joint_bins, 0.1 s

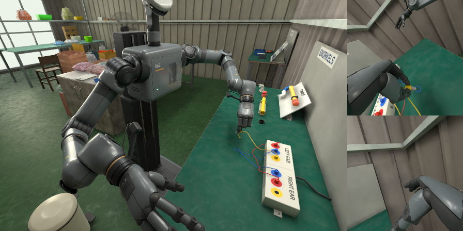R joints -14 45 31 103 -102 35 -154, 557 -455 243, 69 50 -52, 70 -64 32, 96, tips 17 -13 122, 29 106 123, 6 107 125, -18 107 121. L joints 45 75 -60 125 85 -30 -16, 509 97 94, 12 -20 -97, -36 90 -23, 0, tips 16 -34 123, 24 -56 125, 6 -45 64, -14 -43 57. Torso joints 631. Base. Camera 651 -610 559, -53 67 -51, 79 62 0

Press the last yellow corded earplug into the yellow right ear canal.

128 128 128 128 128 128 128 255 128 128 128 128 128 128 128 128 128 128 128 128 126 113 128 123 95 124 149 0 128 128 128 128 128 128 128 128 128 128 128 128 128 128 128 128
